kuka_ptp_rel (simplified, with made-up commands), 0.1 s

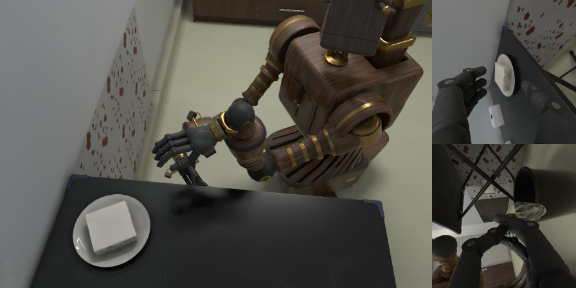R joints 34 -7 54 74 -97 86, 584 61 392, -20 96 -17, 3 -17 -99, 0, tips 0 -3 141, 23 -8 141, 0 12 149, -23 -3 141. L joints 65 -7 104 -8 -103 -2, 717 198 862, 91 1 -42, -42 0 -91, 62, tips 0 40 145, 23 -39 147, 0 -39 147, -23 -40 147. Torso joints 246. Camera 808 750 1713, -22 -53 -82, -93 37 1

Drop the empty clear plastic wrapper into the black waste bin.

R: PTP_REL {A1 0.48, A2 -1.24, A3 -1.57, A4 -0.19, A5 0.56, A6 -0.65}
L: GRIP(61.5)
